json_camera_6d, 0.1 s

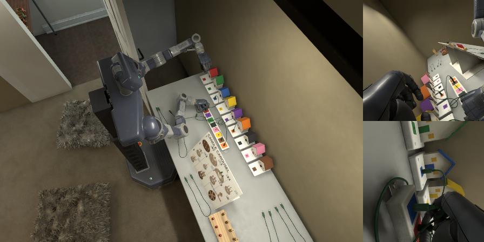R 195 -81 1795, 51 75 43, 80 -59 8, 0, tips 15 36 106, 18 58 109, 7 45 63, -10 43 56, -22 42 51. L 167 -349 1647, 21 80 56, -31 -49 81, 12, tips 18 -28 106, 18 -65 107, 7 -44 75, -10 -41 66, -21 -39 59. Base. Camera 1607, -3 -45 -89
{"right": {"position": [0.195, -0.081, 1.795], "rotation": [-0.312, -0.301, 0.901, 0.803, -0.590, 0.081], "gripper": 0.000, "thumb": [0.015, 0.036, 0.106], "index": [0.018, 0.058, 0.109], "middle": [0.007, 0.045, 0.063], "ring": [-0.010, 0.043, 0.056], "little": [-0.022, 0.042, 0.051]}, "left": {"position": [0.167, -0.349, 1.647], "rotation": [-0.926, 0.349, -0.143, -0.311, -0.490, 0.814], "gripper": 0.012, "thumb": [0.018, -0.028, 0.106], "index": [0.018, -0.065, 0.107], "middle": [0.007, -0.044, 0.075], "ring": [-0.010, -0.041, 0.066], "little": [-0.021, -0.039, 0.059]}, "base": [0.000, 0.000, 0.000]}

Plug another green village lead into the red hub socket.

{"right": {"position": [0.193, -0.078, 1.803], "rotation": [-0.320, -0.300, 0.899, 0.802, -0.590, 0.089], "gripper": 0.000, "thumb": [0.022, 0.063, 0.086], "index": [0.025, 0.031, 0.087], "middle": [0.007, 0.045, 0.063], "ring": [-0.010, 0.043, 0.056], "little": [-0.022, 0.042, 0.052]}, "left": {"position": [0.168, -0.349, 1.648], "rotation": [-0.926, 0.349, -0.145, -0.311, -0.489, 0.815], "gripper": 0.012, "thumb": [0.018, -0.027, 0.106], "index": [0.018, -0.065, 0.107], "middle": [0.007, -0.044, 0.074], "ring": [-0.011, -0.040, 0.066], "little": [-0.022, -0.039, 0.060]}, "base": [0.000, 0.000, 0.000]}
